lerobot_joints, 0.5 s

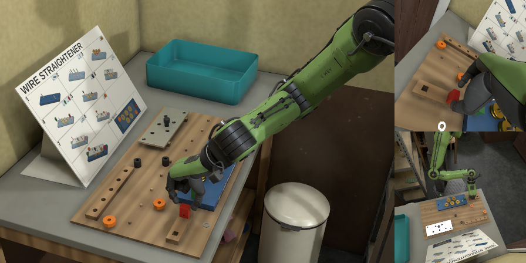R joints -15 38 121 -95 79, 361 -391 66, 0 0 -100, 42 -91 0, 18, tips 15 24 124, 15 70 126, 6 43 74, -10 41 66. Torso joints 757. Base. Camera 864 267 808, -52 -65 -55, -78 62 2
{"j1.pos": -14.8, "j2.pos": 37.7, "j3.pos": 121.4, "j4.pos": -94.7, "j5.pos": 79.2, "grip.pos": 18, "thumb_x.pos": 15.0, "thumb_y.pos": 23.9, "thumb_z.pos": 124.2, "index_x.pos": 15.3, "index_y.pos": 69.8, "index_z.pos": 125.5, "middle_x.pos": 6.2, "middle_y.pos": 43.4, "middle_z.pos": 74.0, "ring_x.pos": -10.0, "ring_y.pos": 40.5, "ring_z.pos": 66.0, "t1.pos": 757.0, "forward.pos": 0.0, "left.pos": 0.0, "turn_left.pos": 0.0}

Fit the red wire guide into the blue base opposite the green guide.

{"j1.pos": -16.0, "j2.pos": 37.6, "j3.pos": 120.1, "j4.pos": -91.1, "j5.pos": 77.3, "grip.pos": 18, "thumb_x.pos": 15.1, "thumb_y.pos": 23.8, "thumb_z.pos": 124.2, "index_x.pos": 15.2, "index_y.pos": 70.2, "index_z.pos": 125.5, "middle_x.pos": 6.2, "middle_y.pos": 43.4, "middle_z.pos": 74.1, "ring_x.pos": -9.9, "ring_y.pos": 40.5, "ring_z.pos": 66.1, "t1.pos": 757.0, "forward.pos": 0.0, "left.pos": 0.0, "turn_left.pos": 0.0}
